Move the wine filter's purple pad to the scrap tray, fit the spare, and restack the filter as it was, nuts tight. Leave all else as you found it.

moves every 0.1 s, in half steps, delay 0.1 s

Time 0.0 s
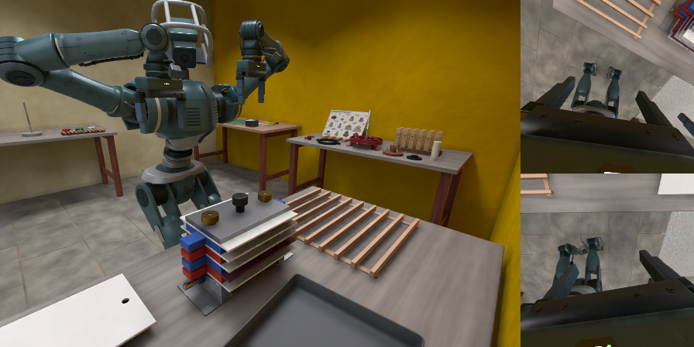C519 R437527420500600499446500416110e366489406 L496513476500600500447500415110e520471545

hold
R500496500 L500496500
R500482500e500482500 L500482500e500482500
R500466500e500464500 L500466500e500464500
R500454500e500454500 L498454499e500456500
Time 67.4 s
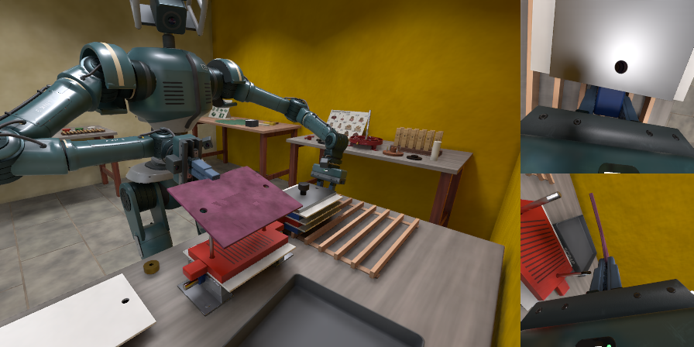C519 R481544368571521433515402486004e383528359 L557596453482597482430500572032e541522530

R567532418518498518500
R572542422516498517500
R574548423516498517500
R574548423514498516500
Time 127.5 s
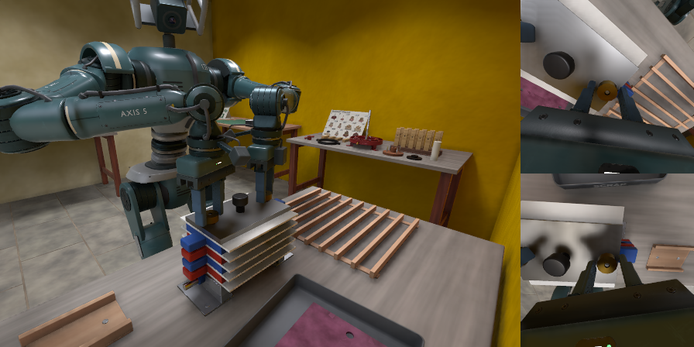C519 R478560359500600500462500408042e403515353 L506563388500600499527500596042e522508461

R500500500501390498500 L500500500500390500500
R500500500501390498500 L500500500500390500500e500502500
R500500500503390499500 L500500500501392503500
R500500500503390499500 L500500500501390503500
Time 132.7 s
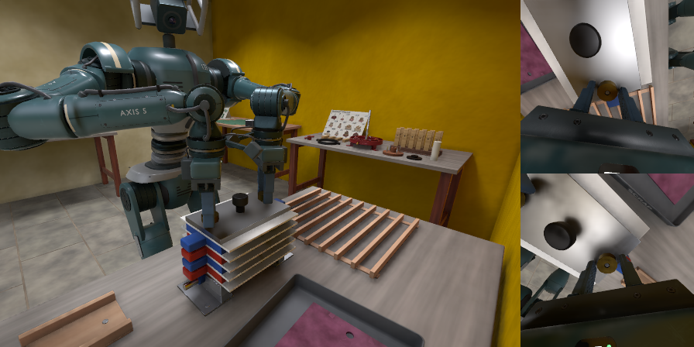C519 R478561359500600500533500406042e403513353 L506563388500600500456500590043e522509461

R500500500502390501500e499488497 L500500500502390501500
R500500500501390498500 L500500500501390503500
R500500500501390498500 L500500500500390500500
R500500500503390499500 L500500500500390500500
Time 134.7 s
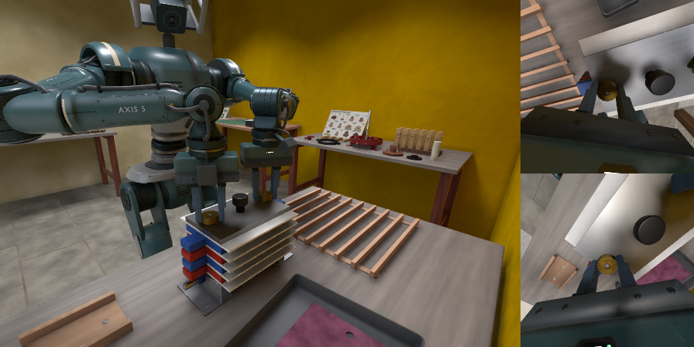C519 R478561359501600501600499507032e403511352 L506563388500600500402500482032e521513461

R498500499497612505500 L500500500498612499500
R498500499498612504500 L500500500498612499500
R498500499498608504500 L500500500498606499500
R498500499498584504500 L500500500498582499500
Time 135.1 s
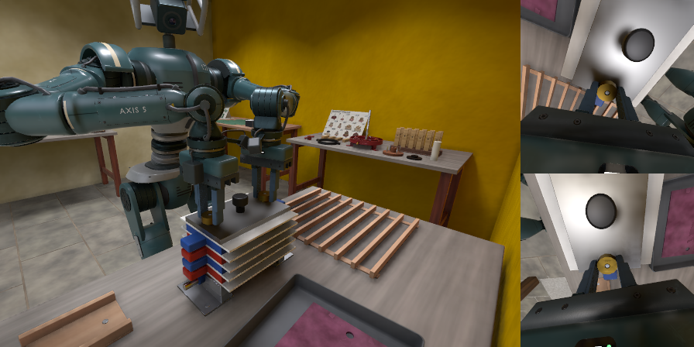C519 R478561359501600500573499432032e403512352 L506563388500600500420500560032e521510461

R500500500500492500500 L500500500500492500500
hold
hold
hold
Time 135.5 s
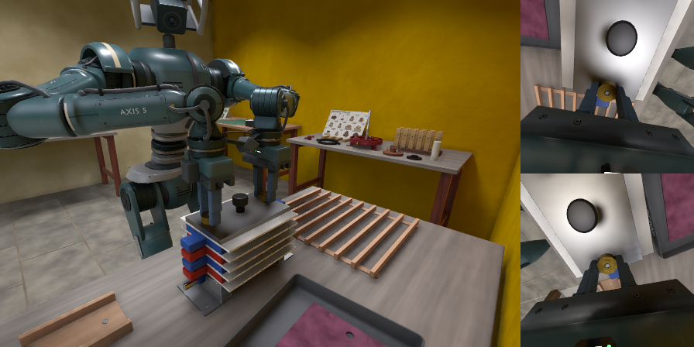C519 R478561359501600500560499420032e403513353 L506563388500600500430500571031e521511461

hold
R500500500500496500511 L500500500500540500500
L500500500500580500500
L500500500500600500500e502490501
R500500500500502500500 L500500500500468500500
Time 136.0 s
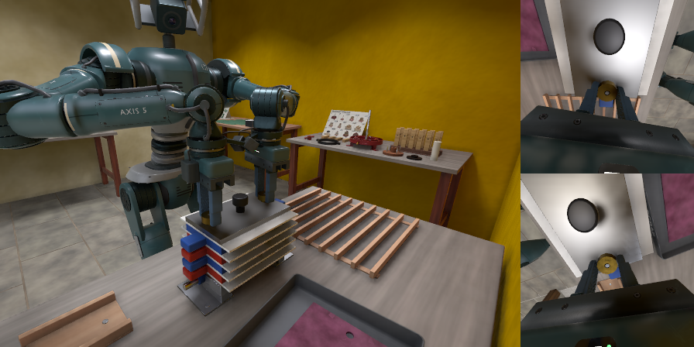C519 R478561359501600499561499421040e403513353 L506563388500600500451500587031e521510461

L500500500500428500500
hold
hold
hold
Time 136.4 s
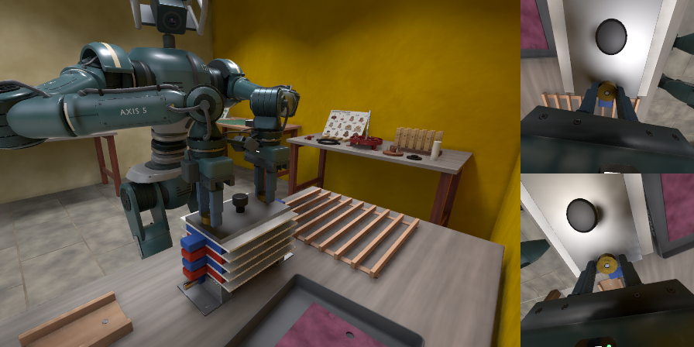C519 R478561359501600499560499420042e403513353 L506563388500600500442500581031e521510461

R500500500500500500512 L500500500500496500523
hold
hold
hold
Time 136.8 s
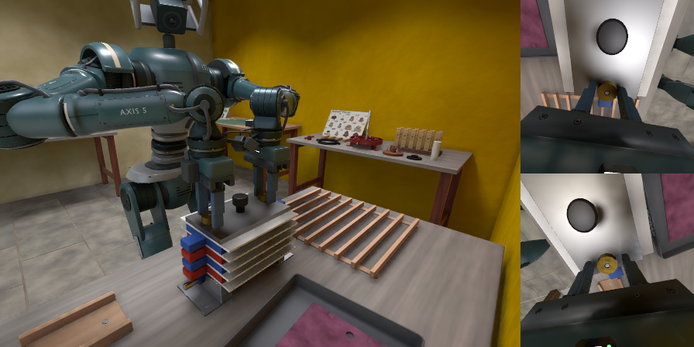C519 R478561359501600499560499420054e403513353 L506563388500600500441500580043e521511461

hold
hold
R500494500 L500494500
R500482500 L500482500
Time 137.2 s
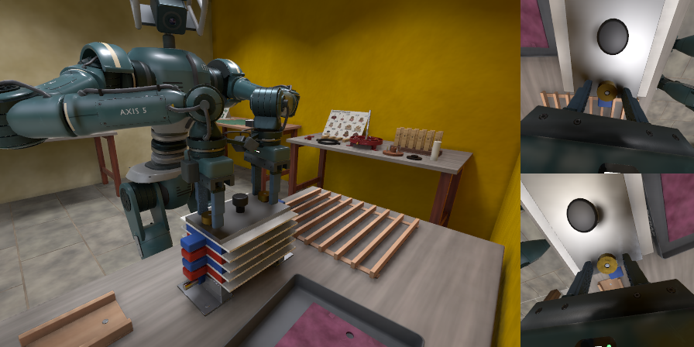C519 R478561359500600499560499420054e403513353 L506563388500600500440500580054e521511461

R498468499 L501468503
R494456499 L502456505
R482448500 L501448516
R463444497 L502444535
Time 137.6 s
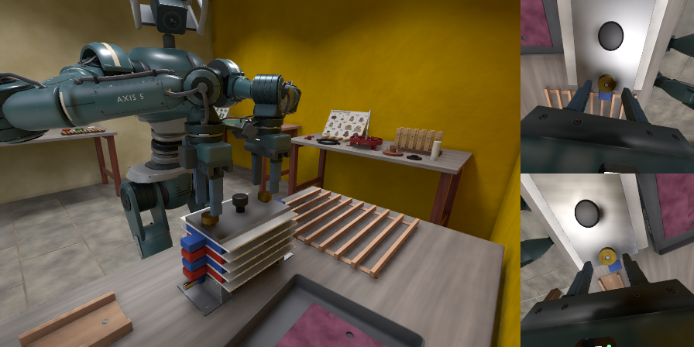C519 R477553359501600499560499420054e403511352 L506555389500600500440500580054e522508461

R450446497 L503446551
R447450497 L504448554
R454460498 L503458547e527478530
R468470497 L500470534e521472524
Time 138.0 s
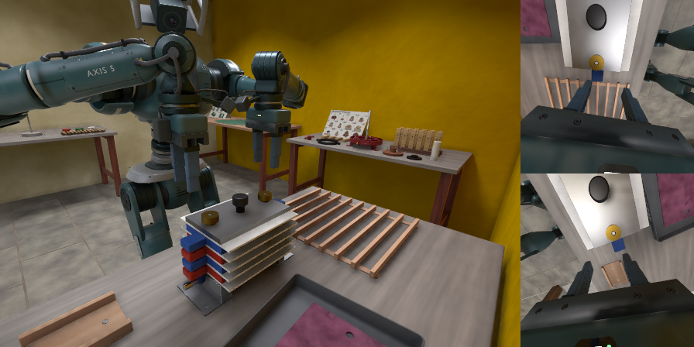C519 R467542359501600499560499420054e395506351 L506544399500600500440500580054e529504468

R481482497 L501484521e514474516
R491494500 L503494508e507482508
Le503494504
hold
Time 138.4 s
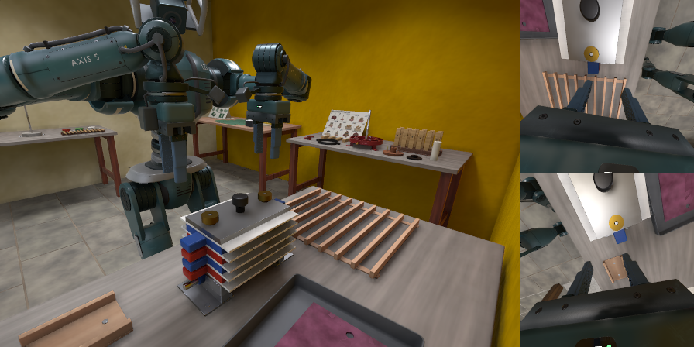C519 R463538359501600500560499420054e390504351 L507540403500600500440500580054e532499472

L500500500
hold
hold
hold
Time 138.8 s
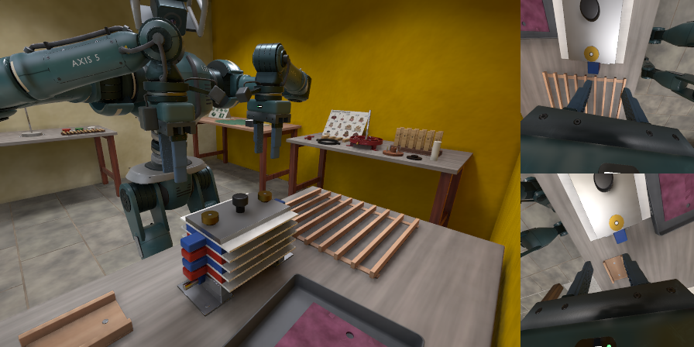C519 R463538359501600500560499420054e391505351 L507540403500600500440500580054e532499472

hold
hold
hold
hold
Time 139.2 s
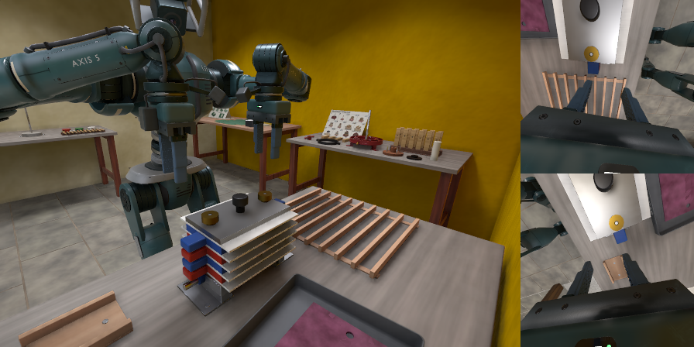C519 R463538359501600500560499420054e391505351 L507540403500600500440500580054e532499472

hold
hold
hold
hold
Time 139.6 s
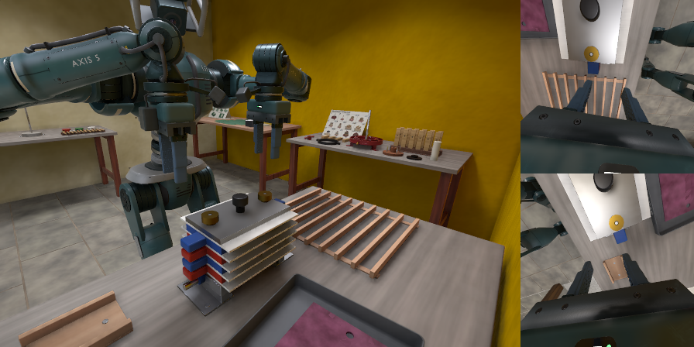C519 R463538359501600500560499420054e391505351 L507540403500600500440500580054e532499472

done
